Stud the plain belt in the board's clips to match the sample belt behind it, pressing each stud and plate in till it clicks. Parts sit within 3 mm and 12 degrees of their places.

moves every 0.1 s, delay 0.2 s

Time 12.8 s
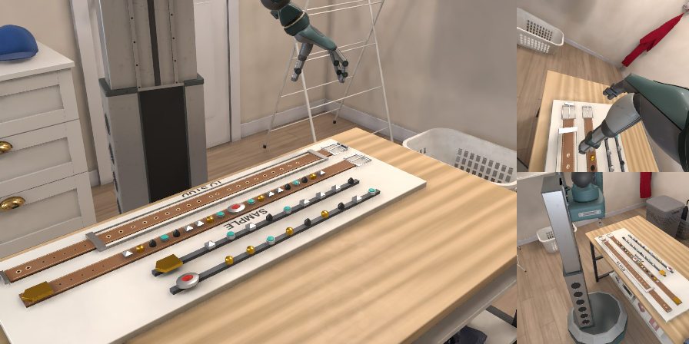C528 R541605578500600501600500505096t515488623i521606624m504606625e527466574

hold
B500500504
B500500514
B500500528
R500500501 B500500541
B500500552
B500500561
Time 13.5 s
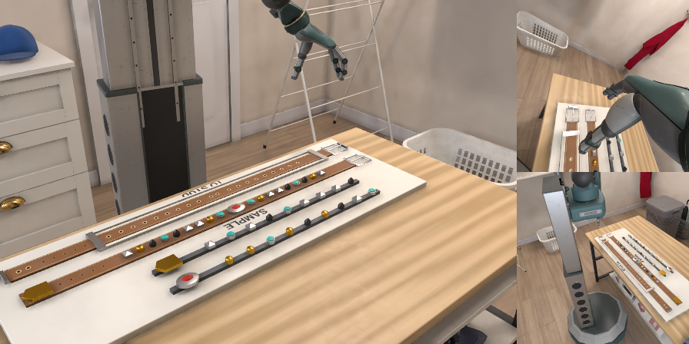C528 R541605584500600501599500510096t515488623i521606624m504606625e528466577

B500500567
R499500501 B500500572
B500500574
B500500572
B500500569
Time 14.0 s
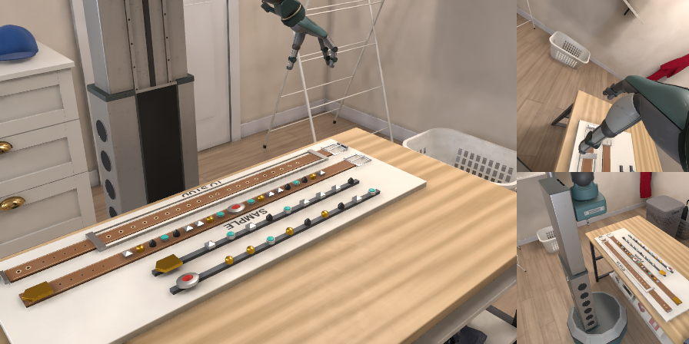C528 R538605610499600501594500535096t515488623i521606624m504606625e526466598

B500500562
B500500553
B500500542
R500500499 B500500530
B500500517
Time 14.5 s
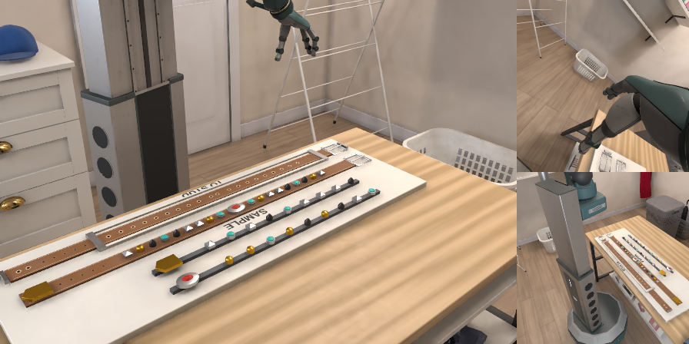C528 R528605633499600500582500557096t515488623i521606624m504606625e519466622

R501499499 B497500505
B488500499
R499500500 B476500498
B463500499
B452500499
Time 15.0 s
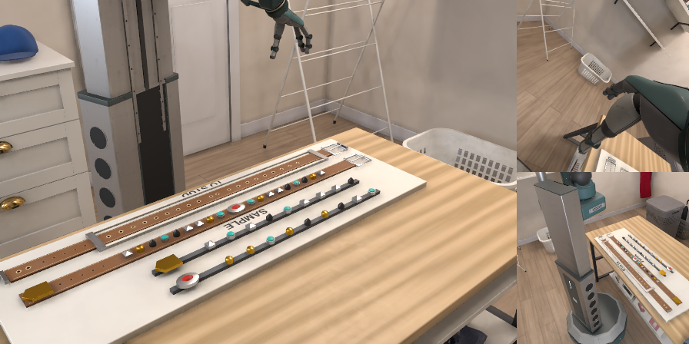C528 R523605638499600501581500559096t515488623i521606624m504606625e513466627

B444500499
B440500499
B440500499
B443500499
B449500500
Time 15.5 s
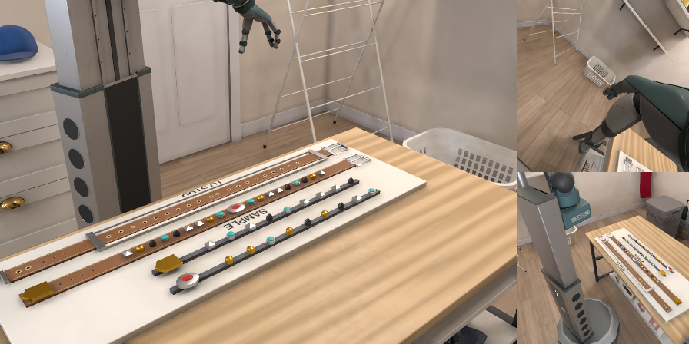C528 R500605652499600500581500559096t515488623i521606624m504606625e494466639

B458500500
B470500500
B483500500
hold
hold
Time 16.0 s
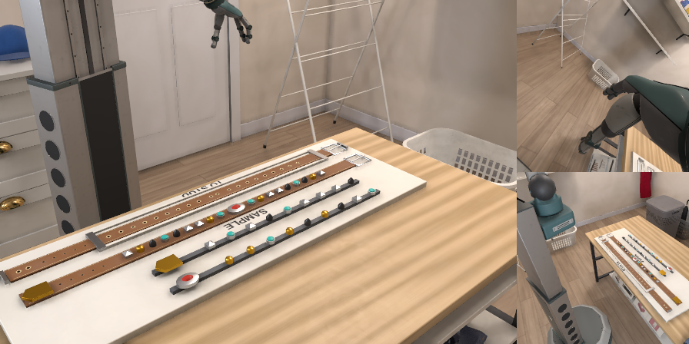C528 R480605665500600500581500559096t515488623i521606624m504606625e472466653

hold
hold
hold
hold
hold
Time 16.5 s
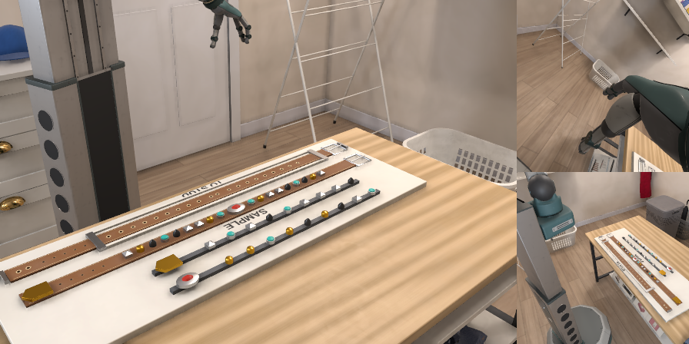C528 R480605665499600500581500559096t515488623i521606624m504606625e471466654

Rm500499500
Ri498500500m500488501
Ri496500500m500457488
Ri495500500m501442464
Rm502455454
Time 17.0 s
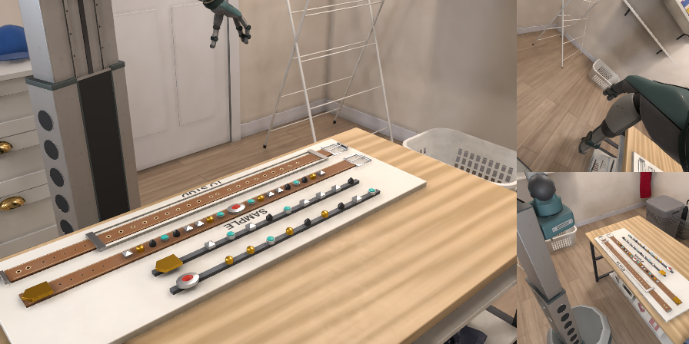C528 R480605665499600500581500559096t515488623i520606624m504599626e471466654

Ri498500500m502479465
hold
Rm500498493
Rm500500495
R501500499t500510501i499489501
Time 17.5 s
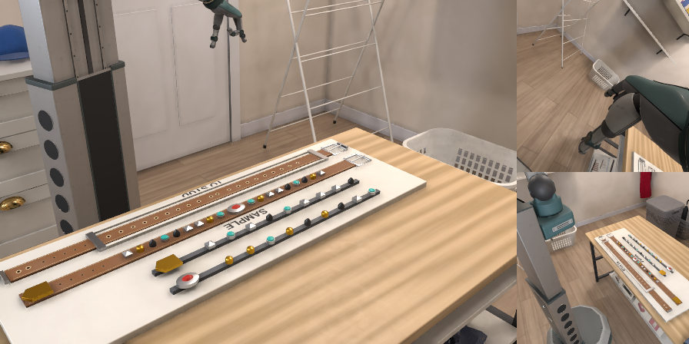C528 R480605665499600500581500559071t515488623i516605624m506544579e471466653

R503500499500501500500t500512501
R507500497500503500500t500514501i500486501
R512500495501505500500t500512500i500487500
R518500492501506500500t500513500i500487500
R523500488501508501500t500513500i500488500
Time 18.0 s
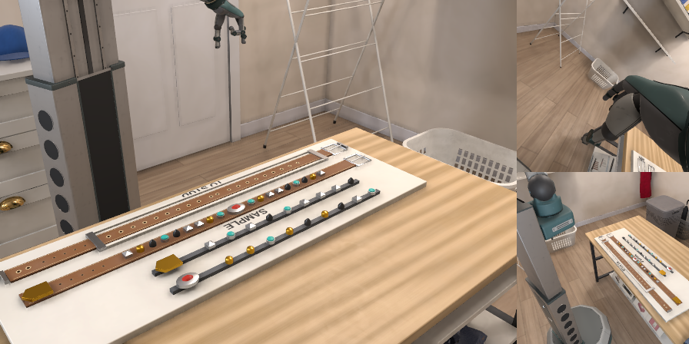C528 R482605664499600501582500557051t515501624i515591625m506544574e472466652

R527499485501510501500t500512500i500488500
R531499482502511501500t500511500i500488500
R532500479502512501500t500509500i500489500
R532500477502512500500t500509500i500495500
R532500475502512500500t500500499i500497500
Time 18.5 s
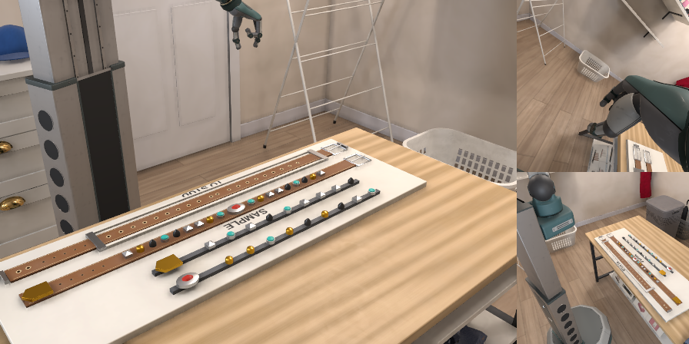C528 R498605656498600504592501539022t515520624i515570625m506544574e478465641

R531500473502512500500t501513497i502484496m500500498
R531499472502511500500t500502499i500497499m500499500
R530499470501511500500t501516497i502486496m500500498
R528500468502512500500t500497502i499507502m500500501
R527499467502512500500t500503500i500497500m500500499
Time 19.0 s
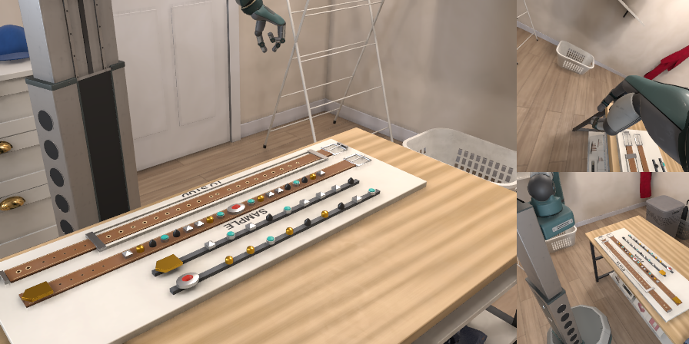C528 R515605643498600509598500518006t516530623i516560624m506543574e484465628

R527498466502511500500t499493502i498509502m500500501
R526496464502511500500m500500501
R525495462502512500500i499506501
R524493460502512499500
R522491459502511499500
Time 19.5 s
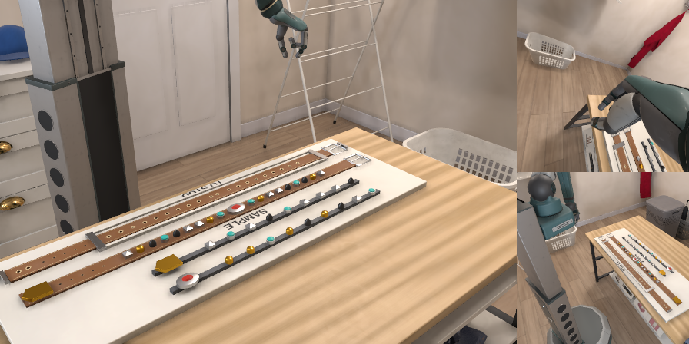C528 R530604625500599513600500495012t515528624i515565625m506544574e487465614

R520490458501511499500
R519489457502511499500
R517488455502512499500
R516488454502512499500
R514489453502511500500
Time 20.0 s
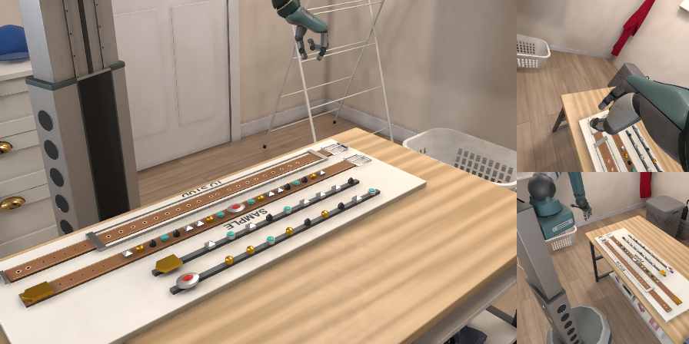C528 R541599605505599516597500475012t515527624i515566625m506544574e487463603

R513489452501511499500
R511488451501511499500
R509488450502512499500
R507489449502512499500
R505489448501511499500
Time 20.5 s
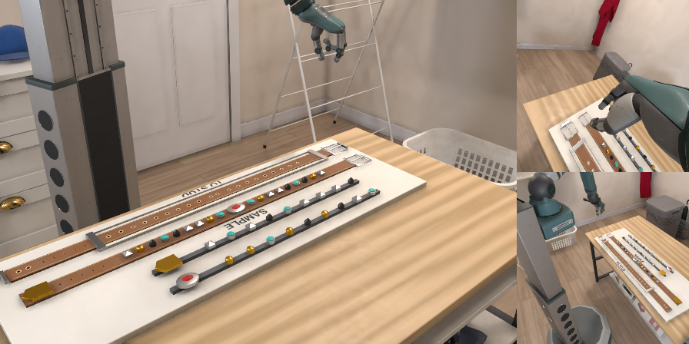C528 R549593580509598518589500455013t515527624i515566625m506544574e484461589

R504488447501511498500
R501488447501511498500
R499489447501511499500
R498490448501511499500
R496491451501510498500
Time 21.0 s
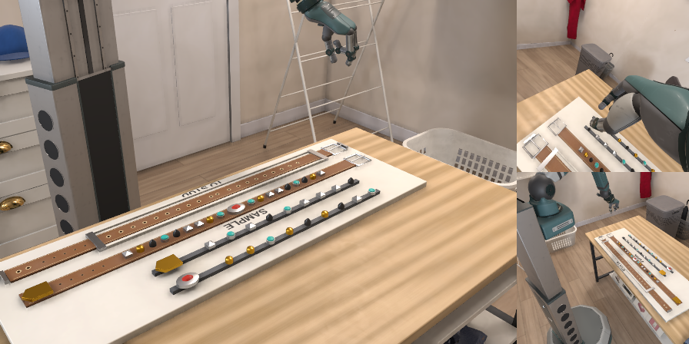C528 R552587553516597518577499436013t515527624i515566625m506544574e480459576

R494492456501509498500
R494494464500507499500
R495496474500505499500
R497497483500504500500
R498498490500502500500
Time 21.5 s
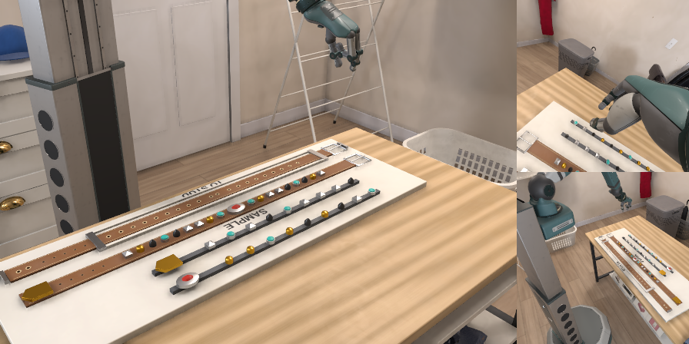C528 R550582530521596517565499424013t515527624i515566625m506544574e475460565

hold
hold
hold
R500501500
R500504500e500504500
R500508500e500508500
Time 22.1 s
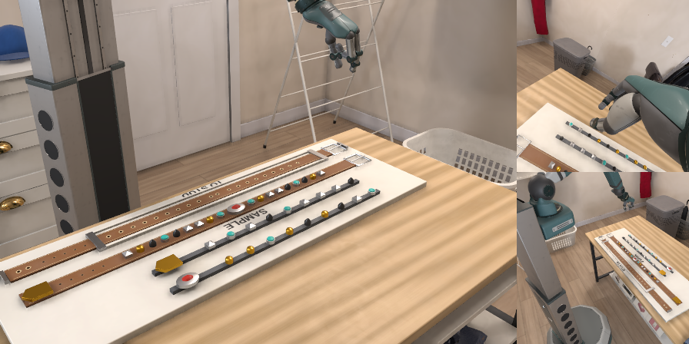C528 R550582526522596517564499423013t515527624i515566625m506544574e474460563

R500513500e500513500
R500517500e500517500
R500521500e500521500
R500524500e501524499
R500523500e501523499
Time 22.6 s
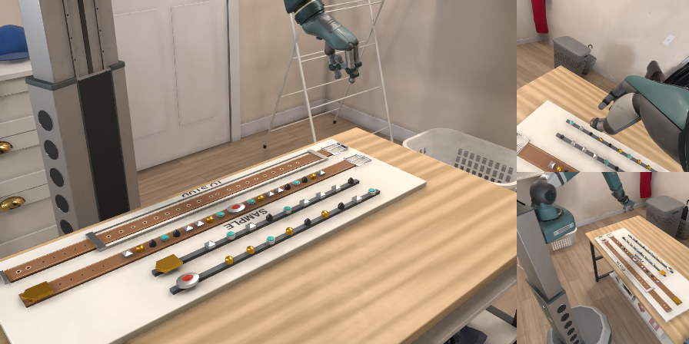C528 R550589526522596517564499423013t515527624i515566625m506544574e474466563

R500522500e501522500
R500521500e500521500
R499520500e500520500
R500518500e500518500
R500517500e500518500
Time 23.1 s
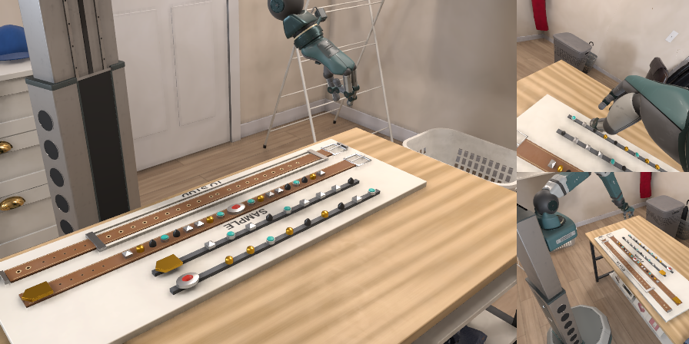C528 R550601526522596517564499423013t515527624i515566625m506544574e475478563

R500520500e500520500
R500520500e500520500
R500519500e500519500
R500518500e500518500
R500518500e500518500
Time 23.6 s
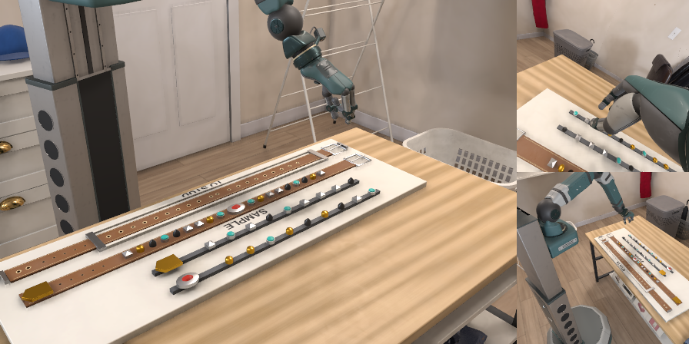C528 R550612526522596517564499423013t515527624i515566625m506544574e475489563

R500518500e500518500
R500518500e500518500
R499518500e500518500
R499517500e499518500
R500520500e500520500
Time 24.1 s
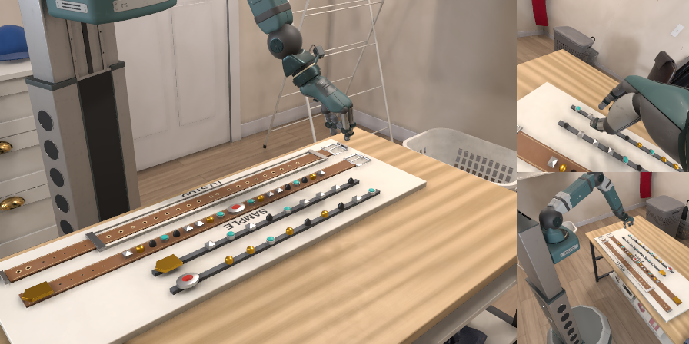C528 R550623526522596517564499423013t515527624i515566625m506544574e475501563

R500519500e500520500
R500520500e500520500
R500519500e500519500
R500518500e500519500
R500520500e500520500
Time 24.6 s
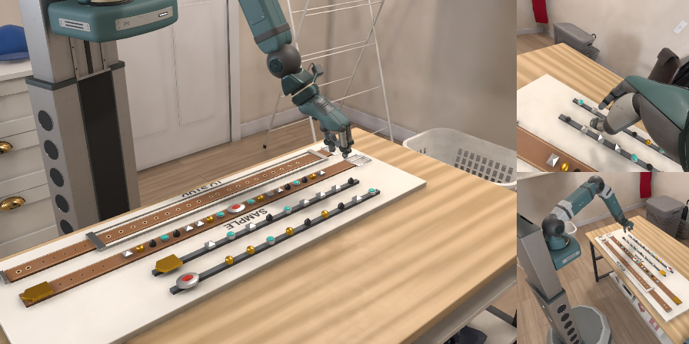C528 R549633526521596517564499423013t515527624i515566625m506544574e475510563

R500520500e500520500
R500518499e500519500
R500515500e499516501
R500511500e499512501
R500506500e499507501
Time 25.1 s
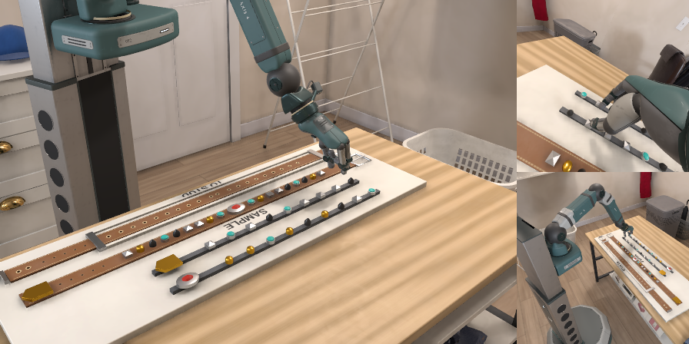C528 R550644526522596516564499423013t515527624i515566625m506544574e474522563

hold
hold
hold
hold
hold
R500516501
